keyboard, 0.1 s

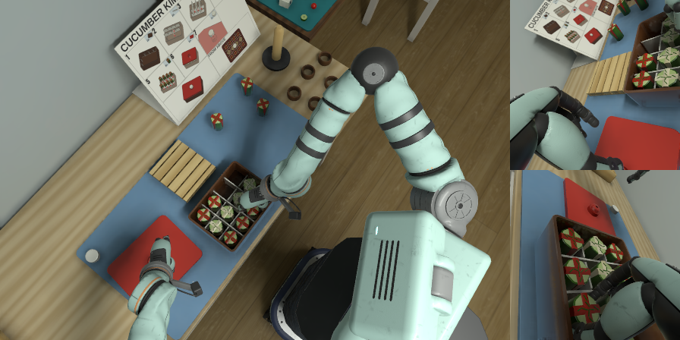R 3 1031 233, 3 100 -3, -99 2 -13, 19, tips 13 17 104, 13 60 105, 6 38 53. L -191 945 100, 0 100 0, 23 0 -97, 28, tips 13 -11 104, 12 -67 105, 5 -36 62. Base. Camera 1105, 1 95 31, 100 -1 0

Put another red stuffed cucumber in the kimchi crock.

-
